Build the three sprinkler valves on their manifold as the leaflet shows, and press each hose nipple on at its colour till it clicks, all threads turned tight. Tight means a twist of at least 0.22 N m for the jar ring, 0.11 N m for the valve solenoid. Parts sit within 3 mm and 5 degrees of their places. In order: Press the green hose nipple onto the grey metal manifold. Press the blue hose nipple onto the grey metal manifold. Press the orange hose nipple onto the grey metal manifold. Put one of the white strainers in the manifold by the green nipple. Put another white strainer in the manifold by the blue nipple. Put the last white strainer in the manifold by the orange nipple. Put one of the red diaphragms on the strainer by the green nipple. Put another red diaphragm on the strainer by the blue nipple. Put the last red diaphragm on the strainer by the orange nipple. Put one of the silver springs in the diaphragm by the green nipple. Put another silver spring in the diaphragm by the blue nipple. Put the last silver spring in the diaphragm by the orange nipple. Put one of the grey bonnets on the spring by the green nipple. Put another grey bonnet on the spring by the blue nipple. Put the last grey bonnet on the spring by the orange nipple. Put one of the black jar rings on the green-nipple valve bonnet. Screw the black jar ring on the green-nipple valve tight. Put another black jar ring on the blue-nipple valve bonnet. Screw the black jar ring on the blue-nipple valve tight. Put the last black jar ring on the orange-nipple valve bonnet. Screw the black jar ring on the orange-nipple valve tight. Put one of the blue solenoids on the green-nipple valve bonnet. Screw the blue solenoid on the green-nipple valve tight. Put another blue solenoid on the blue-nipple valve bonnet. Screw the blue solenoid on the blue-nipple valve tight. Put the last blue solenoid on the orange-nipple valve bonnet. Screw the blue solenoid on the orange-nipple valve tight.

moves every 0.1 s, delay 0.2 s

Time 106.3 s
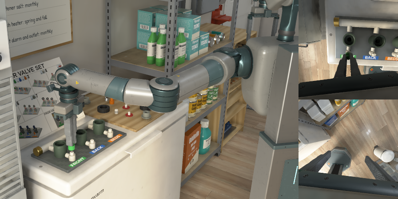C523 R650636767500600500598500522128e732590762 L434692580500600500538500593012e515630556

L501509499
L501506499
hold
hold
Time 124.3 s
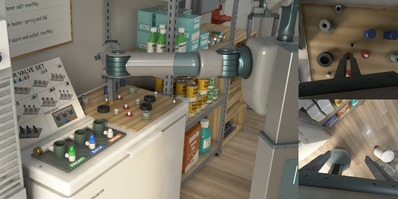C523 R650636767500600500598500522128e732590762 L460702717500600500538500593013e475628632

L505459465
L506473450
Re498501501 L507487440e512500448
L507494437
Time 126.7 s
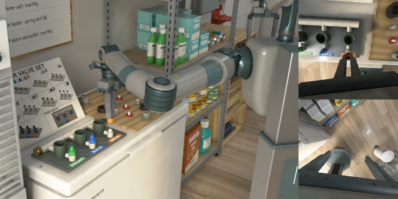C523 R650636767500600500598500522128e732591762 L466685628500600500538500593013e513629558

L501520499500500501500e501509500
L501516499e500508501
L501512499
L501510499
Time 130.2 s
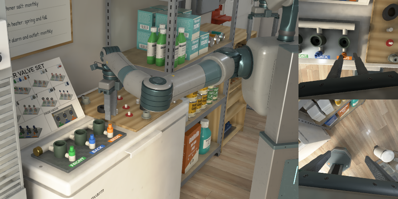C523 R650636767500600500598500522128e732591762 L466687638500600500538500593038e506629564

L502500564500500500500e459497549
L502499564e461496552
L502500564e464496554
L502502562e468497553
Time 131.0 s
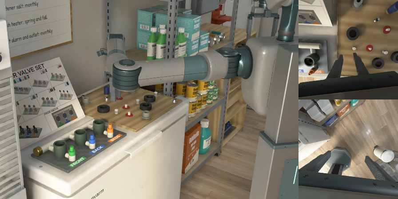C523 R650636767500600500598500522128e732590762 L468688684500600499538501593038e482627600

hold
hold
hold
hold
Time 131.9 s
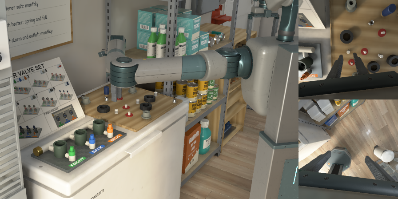C523 R650636767500600500598500522128e732591762 L468691687500600500538500593038e481627603

L500530500
L501525499
L501517499
L501508499
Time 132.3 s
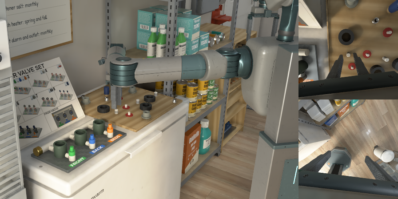C523 R650636767500600500598500522128e732591762 L468703687500600500538500593038e481627603

L501502499
hold
L501499500
L501499500500500500474
hold
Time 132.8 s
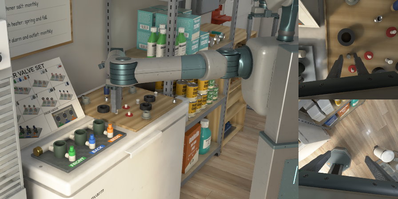C523 R650636767500600500598500522128e732591762 L468705687500600500538500593038e481626603

hold
hold
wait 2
L501487499
L501474498
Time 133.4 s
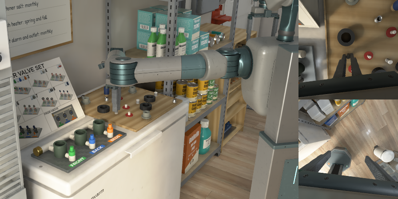C523 R650636767500600500598500522128e732591762 L468705687500600500538500593015e481626604

L499458493e501501494
L496452485e504503490
L489457471
L483470457
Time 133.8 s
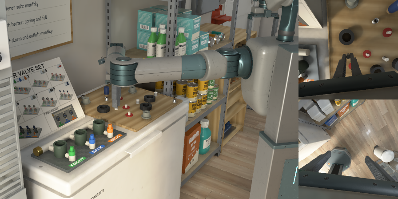C523 R650636767500600500598500522128e732591762 L467695686500600500538500593015e482627601

L478484446
L476493442e521503465
L476497442e522504465
L476499442e520504470
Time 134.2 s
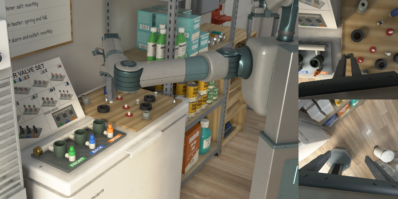C523 R650636767500600500598500522128e732591762 L460685671500600500538500593015e488627588

L476499442
L476499441
L476498441
L476499442e517501480
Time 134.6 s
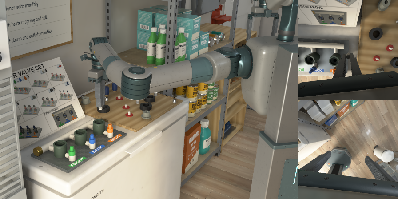C523 R650636767500600500598500522128e732590762 L450685650500600500538500592015e495628576

L476499442e515501483
L476499442e513501486
L476499441e510499489
L476499442e509499491
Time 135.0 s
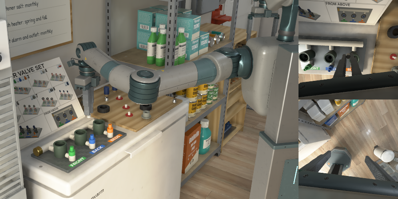C523 R650636767500600500598500522128e732591762 L442685632500600501538499592015e500628571

L477499442e507498493
L477498442e502497497
L477499444
L478500448
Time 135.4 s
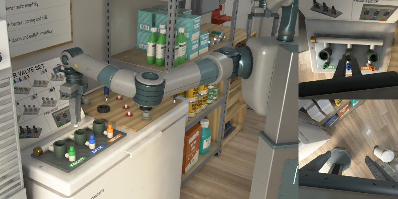C523 R650636767500600500598500522128e732591762 L431685608500600501538499592015e504628566

L483502459
L488503471
L494502484
hold
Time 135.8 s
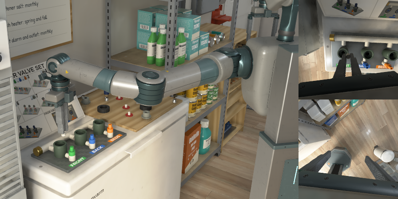C523 R650636767500600500598500522128e732591762 L423686592501600501538499593015e504627567

hold
hold
hold
hold
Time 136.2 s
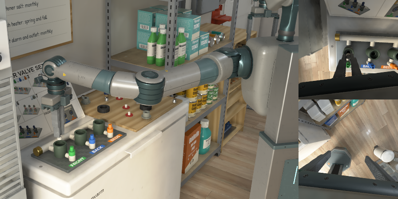C523 R650636767500600500598500522128e732591762 L421686588500600500538500592015e503627567

hold
L501500500
hold
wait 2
L501506500
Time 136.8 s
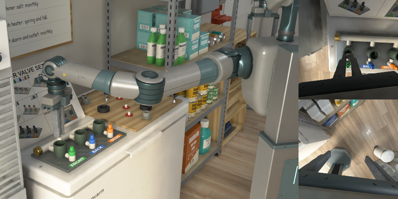C523 R650636767500600500598500522128e732591762 L421687588500600500538500593015e503627567

L501513500
L501517499
L501516499
L501513499
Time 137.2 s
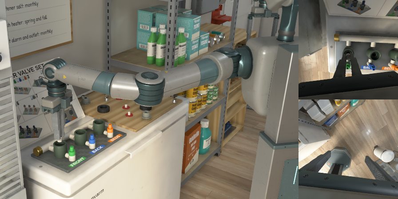C523 R650636767500600500598500522128e732591762 L421690588500600500538500593015e503628567

L501509499
L502505499
hold
hold
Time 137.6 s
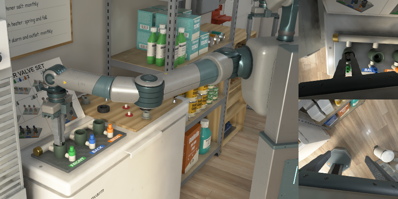C523 R650636767500600500598500522128e732591762 L421695588500600500538500593015e504630567

hold
L501499499500500500510
hold
hold
hold
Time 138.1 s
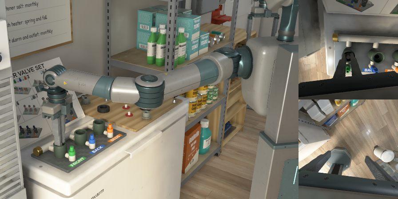C523 R650636767500600500598500522128e732591762 L421695588500600500538500593021e504630567

L501497500
L502487502
L505476508500500500513
L513474523
L522479539
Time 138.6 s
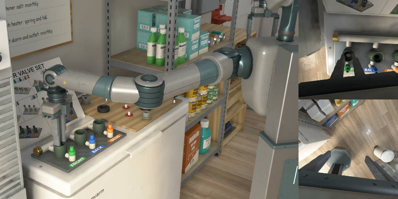C523 R650636767500600500598500522128e732591762 L421694589500600500538500593025e504630567

L528488551e502502498
L530494557
L531498559
L531499559
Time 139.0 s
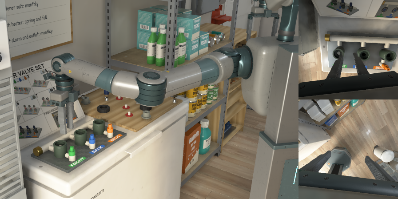C523 R650636767500600500598500522128e732590762 L429686603500600499538501593038e505628565

L532499559
L532499559e488503512
L532500559e485505516
L531499560e483504518
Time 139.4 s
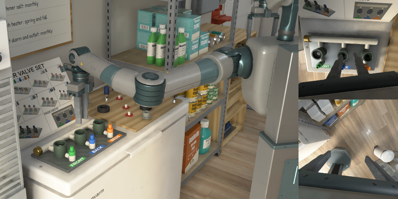C523 R650636767500600500598500522128e732591762 L441686624499600499538501593038e503628568

L531499560e480501523
L531499559e478499526
L531499559e477498529
L531499558e476498533
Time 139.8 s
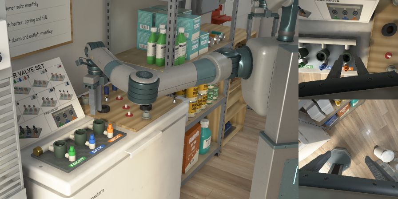C523 R650636767500600500598500522128e732591762 L451686643499600499538501593038e498629573

L531498559e475499537
L531499559
L532499559
L532499558
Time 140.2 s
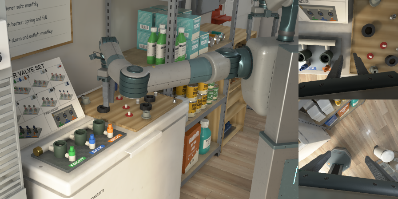C523 R650636767500600500598500522128e732590762 L464686668500600499538501593038e487628589

L531499558
L531499558
L531499558
L531499558
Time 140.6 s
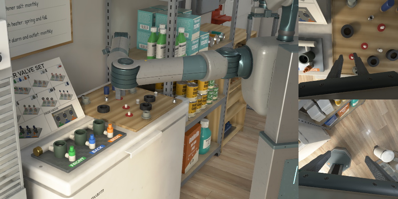C523 R650636767500600500598500522128e732590762 L476686689500600499538501593038e479626607

L531502556
L528505552
L522509540
L515511526
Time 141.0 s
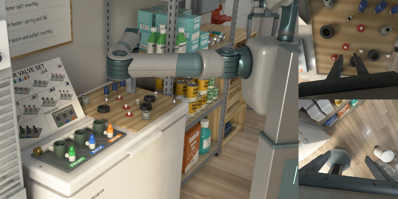C523 R650636767500600500598500522128e732590762 L486687707500600499538501593038e476626624

L508508512
hold
hold
L501499499
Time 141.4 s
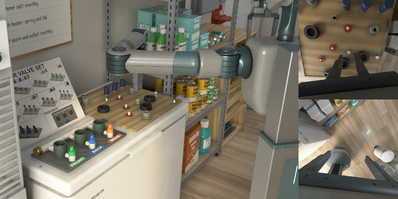C523 R650636767500600500598500522128e732590762 L493690719500600499538501592038e474627636

hold
L501501499
L502510499
L502520498
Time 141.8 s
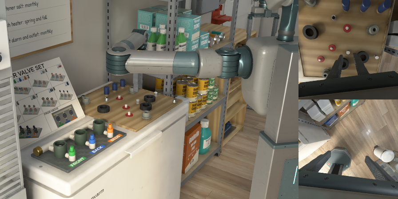C523 R650636767500600500598500522128e732590762 L493691719500600500538500593038e474627636

L502528498
L502530498
L502525499
L502517500
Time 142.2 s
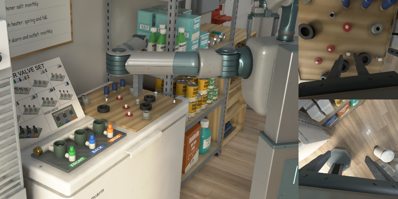C523 R650636767500600500598500522128e732590762 L493700719500600500538500593038e474628636

L501508500
hold
hold
L501499499
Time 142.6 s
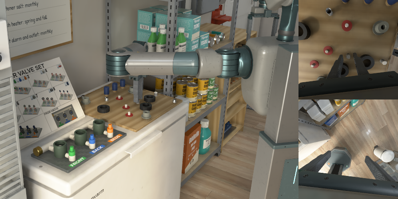C523 R650636767500600500598500522128e732590762 L493705719500600500538500592038e474629636

L501499499500500500474
hold
hold
hold
hold
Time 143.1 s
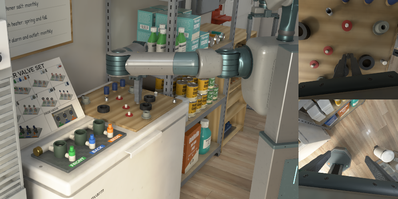C523 R650636767500600500598500522128e732590762 L493705719500600500538500592015e474629636

hold
L501487500
L501474499
L498458494
L495452486
L488457471
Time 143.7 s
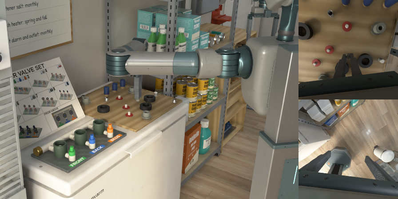C523 R650636767500600500598500522128e732590762 L493697718500600500538500593015e474628635

L482470457
L476483448
Re498501501 L474493444e513502447
L474498443
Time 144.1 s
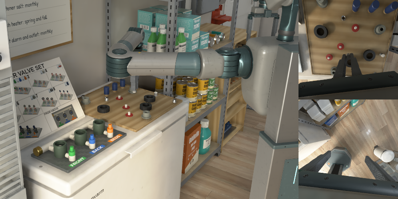C523 R650636767500600500598500522128e732590762 L486685705500600500538500592015e476626621

L475499444
L474499443
L474499443
L474499443e523506456
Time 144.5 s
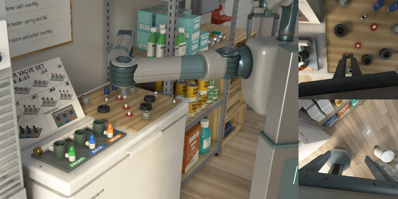C523 R650636767500600500598500522128e732591762 L475685685501600500538500592015e482627600

L474499443
L474499443
L474499443
L474498443e522503470
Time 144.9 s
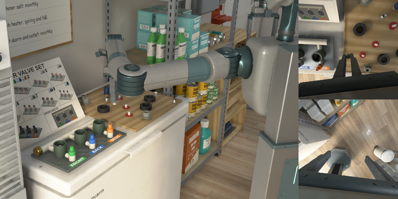C523 R650636767500600500598500522128e732591762 L466685667501600500538499592015e488628588

L474498443e522504472
L474498443e520503476
L474499443e520500477
L474499443e517501482
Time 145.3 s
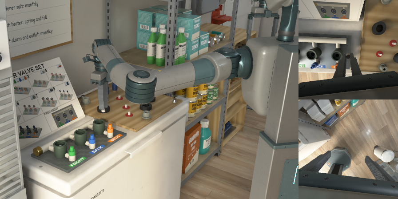C523 R650636767500600500598500522128e732591762 L454685644501600500538499592015e498630573

L474499444
L475500446
L476502449
L482502459
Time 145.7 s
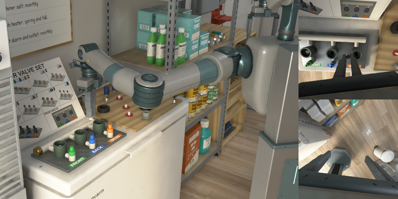C523 R650636767500600500598500522128e732590762 L445685626501600500538499592015e503630567

L488502472
L494502485
hold
hold
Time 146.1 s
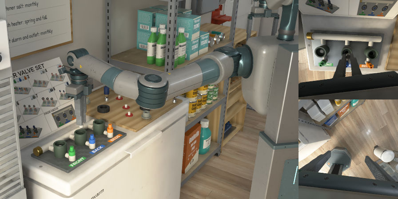C523 R650636767500600500598500522128e732590763 L438686613501600500538500592015e506629564

hold
L501506499
L501513499e502509499
L501517499
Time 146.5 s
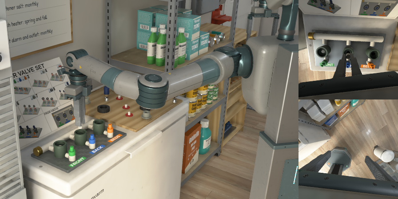C523 R650636767500600500598500522128e732590763 L437687612500600500538500592015e506629564

L501517499
L501513500
L502509500
L502505500
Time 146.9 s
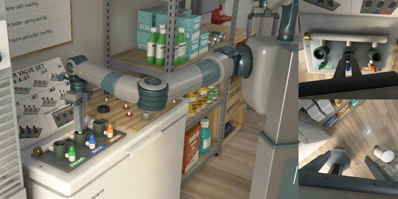C523 R650636767500600500598500522128e732590762 L437693612500600500538500592015e507632564

hold
hold
hold
L501499499500500500510
hold
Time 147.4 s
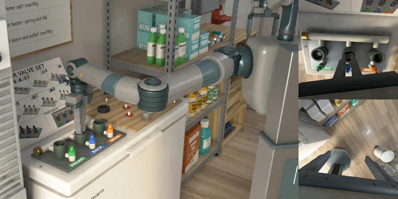C523 R650636767500600500598500522128e732590762 L437695612500600500538500593015e507632564

hold
hold
L502493501
L503482503
L508474513500500501513
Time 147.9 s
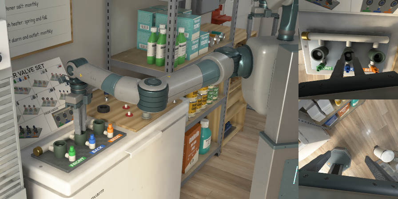C523 R650636767500600500598500522128e732590762 L437695612500600500538500593025e507632564

L517475528
L525482543500501500500e492498507
L530491551e489502511
L532497555e485503515
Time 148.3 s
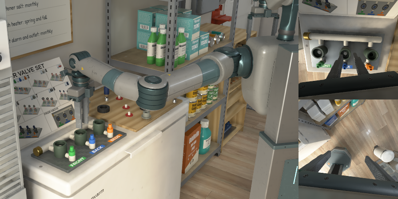C523 R650636767500600500598500522128e732591762 L441687619499600500538501593038e506629565

L532498556501501500500e485500515
L532500555e483500518
L532498555501501499500e480500522
L532498556501501499500e477498527
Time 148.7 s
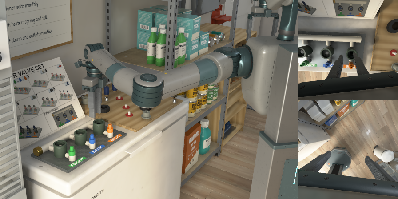C523 R650636767500600500598500522128e732591762 L453686639499600500539501592038e500630570

L533500555e476497530
L533499555500501500500e475499534
L532499555500502500500
L532499556
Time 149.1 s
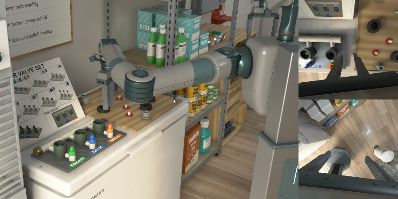C523 R650636767500600500598500522128e732591762 L465686659499600500540500592038e492629581

L532499555
L532499555501501499500
L532498555
L532499555
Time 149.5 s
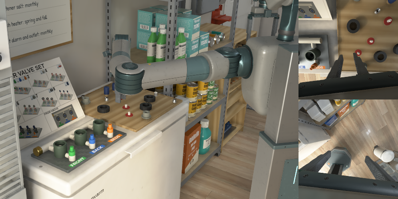C523 R650636767500600500598500522128e732590762 L477686679499600499542501591038e483627597

L532499556501501500500
L532499555
L532499555501502500500
L532498555
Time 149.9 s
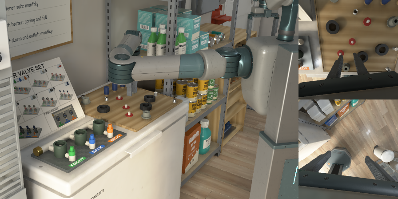C523 R650636767500600500598500522128e732590762 L489686700500600500543501590038e476626619

L532498555
L532499555500501500500
Re499501500 L532500555e501496567
L532501554
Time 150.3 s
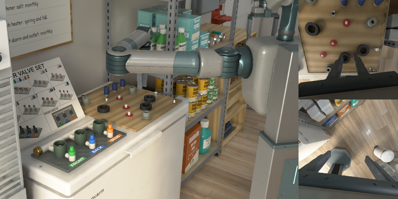C523 R650636767500600500598500522128e732590762 L501686720500600500544500590038e474625642

L530503552501501500500
L525506543
L518510531501501500500
L511510517
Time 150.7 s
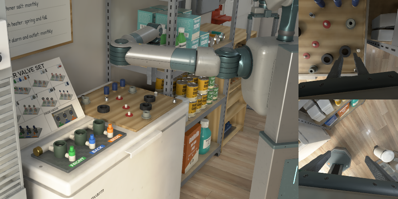C523 R650636767500600500598500522128e732590762 L512687739500600499545501589038e477625665

L506506506
hold
hold
hold
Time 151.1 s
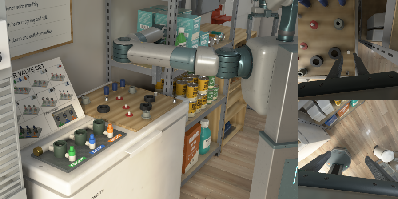C523 R650636767500600500598500522128e732590762 L516691745500600499546501589038e478625670

L501510500
L500521500
L500530499
L501530499
